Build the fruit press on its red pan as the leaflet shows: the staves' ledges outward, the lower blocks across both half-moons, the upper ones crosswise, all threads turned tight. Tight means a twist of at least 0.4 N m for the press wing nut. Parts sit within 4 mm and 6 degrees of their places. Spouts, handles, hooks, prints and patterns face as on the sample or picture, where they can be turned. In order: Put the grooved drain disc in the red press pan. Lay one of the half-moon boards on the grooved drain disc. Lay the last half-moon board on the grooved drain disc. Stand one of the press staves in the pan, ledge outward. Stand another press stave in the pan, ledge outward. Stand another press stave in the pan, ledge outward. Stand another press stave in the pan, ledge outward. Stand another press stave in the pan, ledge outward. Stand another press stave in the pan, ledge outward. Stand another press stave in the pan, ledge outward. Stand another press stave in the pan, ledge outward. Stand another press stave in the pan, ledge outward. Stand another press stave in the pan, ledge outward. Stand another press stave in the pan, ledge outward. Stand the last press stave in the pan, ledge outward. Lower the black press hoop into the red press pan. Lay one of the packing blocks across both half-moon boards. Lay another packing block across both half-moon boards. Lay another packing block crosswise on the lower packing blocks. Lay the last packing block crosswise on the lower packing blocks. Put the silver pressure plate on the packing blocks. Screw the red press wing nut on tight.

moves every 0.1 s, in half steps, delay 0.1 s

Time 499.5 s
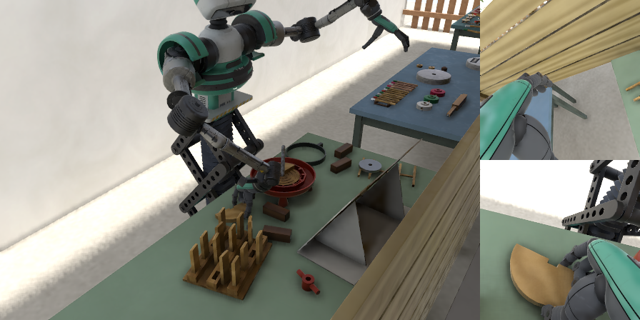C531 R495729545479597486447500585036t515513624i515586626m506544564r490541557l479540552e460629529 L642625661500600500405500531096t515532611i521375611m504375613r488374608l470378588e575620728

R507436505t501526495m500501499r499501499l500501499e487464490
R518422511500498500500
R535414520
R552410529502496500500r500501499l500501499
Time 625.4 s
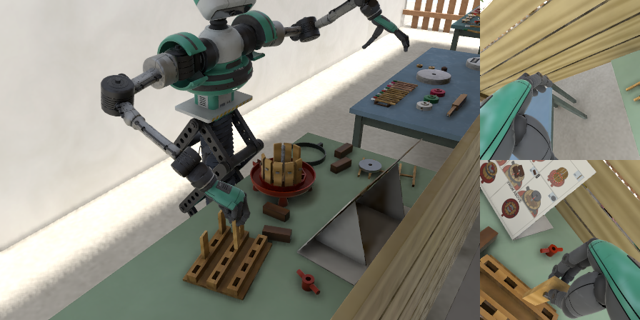C531 R495686480508600502598493482005t515535624i524555626m505555626r490542557l478541552e410615536 L642625661500600500405500531096t515532611i521375611m504375613r488374608l470378588e575620728

R553490573505442493500
R553490573507442493500e544494477
R551488573507444495500
R553484571505444497500
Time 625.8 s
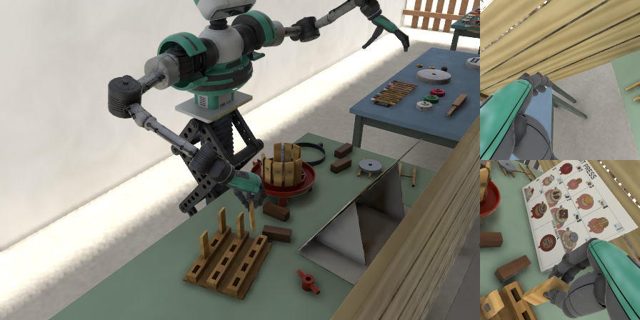C531 R507684497510599510595488528005t515535624i524555626m505555626r490542556l478542551e420614531 L642625661500600500405500531096t515532611i521375611m504375613r488374608l470378588e575620728

R551486575506442499500
R551482573506442499500
R551478573506442499500
R553474573504444499500i496486494r500501500
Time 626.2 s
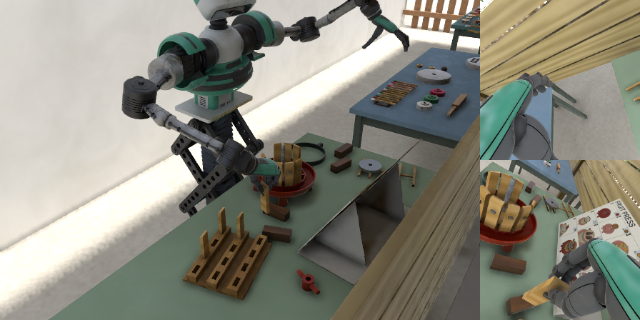C531 R517681511506598516579485559005t515535624i524555626m505555626r490542556l478542551e429614528 L642625661500600500405500531096t515532611i521375611m504375613r488374608l470378588e575620728

R553472573504444499500e579492490
R551468573504444501500e586488494
R551466573504442501500e593488499
R551468575504442503500
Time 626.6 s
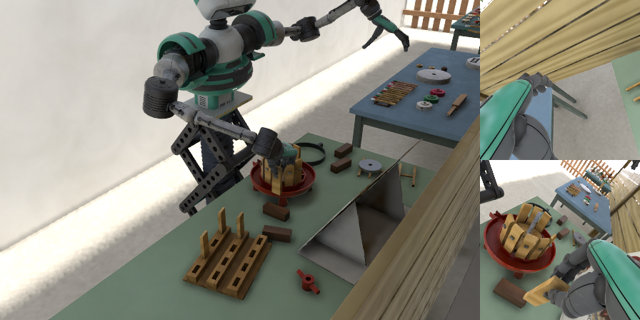C531 R528674528498598521544482588005t515535624i522556626m505555625r490543556l478542551e450613526 L642625661500600500405500531096t515532611i521375611m504375613r488374608l470378588e575620728

R551466573502442502500
R549466573502444502500
R547466571502444502500e599488528
R544466568502442502500e599486536
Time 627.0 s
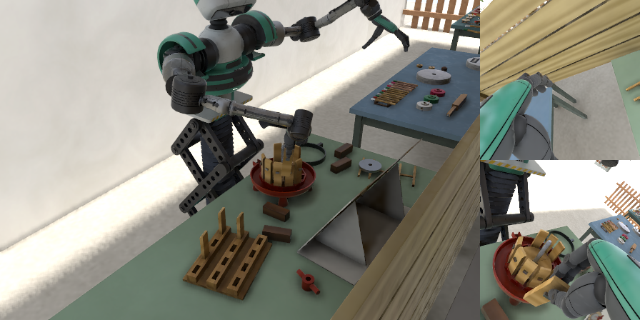C531 R538667543488597520506481598005t515535624i522556626m505555625r490543556l478542551e471611530 L642625661500600500405500531096t515532611i521375611m504375613r488374608l470378588e575620728

R540468563500442500500e596486542
R539472561498442500500e587488549
R537480559498444500500e586492555
R535490558496444499500e583494560
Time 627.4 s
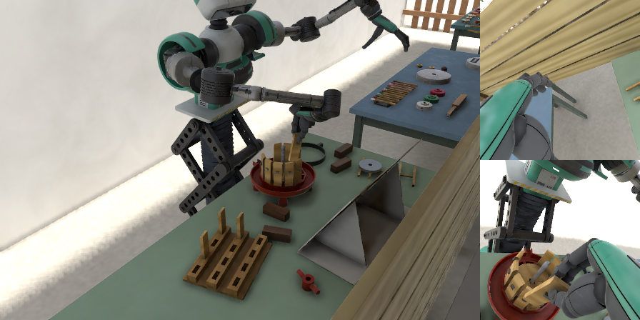C531 R547661556481597513465481592005t515535624i522556626m505555625r490543556l478542551e490609540 L642625661500600500405500531096t515532611i521375611m504375613r488374608l470378588e575620728

R535496558496442497500t502524490e575494565
R533498558495442495500e568480568
R529502555495444493500e558466568
R526504549495444491500e548464567
